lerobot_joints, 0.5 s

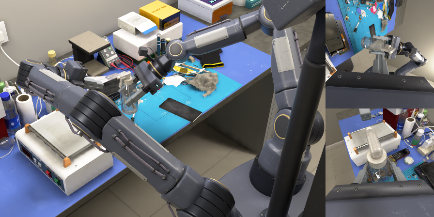R joints 20 45 44 96 -9 22 -55, 559 16 924, 32 74 -59, 91 -40 0, 56. L joints 8 48 10 53 31 92 -13, 577 105 1009, -18 -85 -50, -10 -49 87, 0. Torso joints 424. Camera -345 761 1847, 54 -55 -64, -71 -71 1
{"right_j1.pos": 19.9, "right_j2.pos": 44.9, "right_j3.pos": 44.5, "right_j4.pos": 96.2, "right_j5.pos": -8.9, "right_j6.pos": 22.4, "right_j7.pos": -54.7, "right_grip.pos": 51, "left_j1.pos": 8.1, "left_j2.pos": 47.9, "left_j3.pos": 9.6, "left_j4.pos": 53.1, "left_j5.pos": 31.3, "left_j6.pos": 92.5, "left_j7.pos": -12.9, "left_grip.pos": 0, "t1.pos": 424.1}

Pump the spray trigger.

{"right_j1.pos": 19.9, "right_j2.pos": 44.9, "right_j3.pos": 44.4, "right_j4.pos": 96.1, "right_j5.pos": -8.9, "right_j6.pos": 22.4, "right_j7.pos": -54.7, "right_grip.pos": 42, "left_j1.pos": 8.1, "left_j2.pos": 47.6, "left_j3.pos": 9.7, "left_j4.pos": 53.5, "left_j5.pos": 31.3, "left_j6.pos": 92.3, "left_j7.pos": -13.0, "left_grip.pos": 0, "t1.pos": 424.1}
